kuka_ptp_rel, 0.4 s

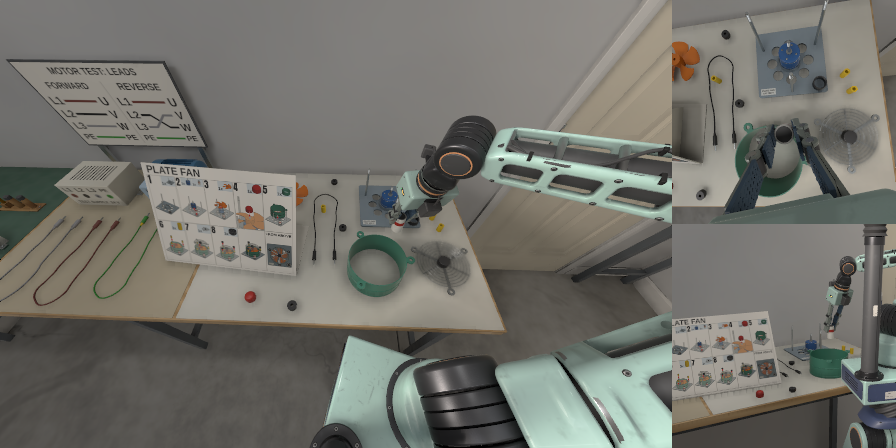R joints 64 58 109 133 -68 67 -130, 406 111 177, 30 15 -94, 44 -90 -1, 28. Torso joints 363. Base. Camera -9 158 630, 59 19 -79, 30 -95 0

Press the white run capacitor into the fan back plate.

PTP_REL {A1 -6.30, A2 0.60, A3 -14.52, A4 -11.81, A5 -7.17, A6 -1.63, A7 5.13}
GRIP(16.0)
